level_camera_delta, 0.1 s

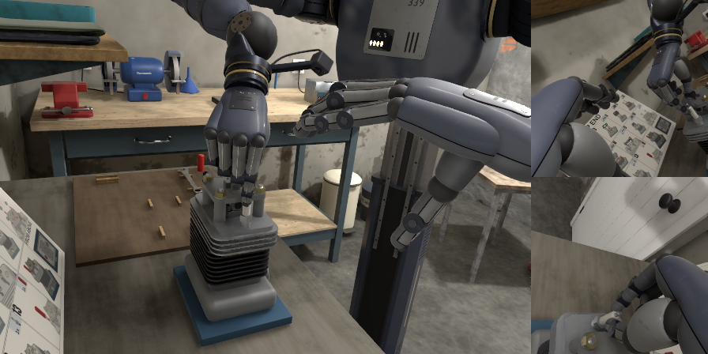R -8 216 492, 0 100 -6, -6 -6 -100, 0, tips 14 37 124, 16 58 126, 7 44 65, -10 41 58, -21 41 52. L 90 120 319, -51 76 40, 60 65 -47, 96, tips 15 12 123, 21 -106 124, 4 -107 125, -13 -107 121, -28 -103 103. Base. Camera 1286, 3 36 93, 100 -7 0

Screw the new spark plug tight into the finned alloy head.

R500500500500547500500t504513496i503483494m500501499r500500500l500501499 L500500501t500499501i500500500m500501500l500498500 B500500500
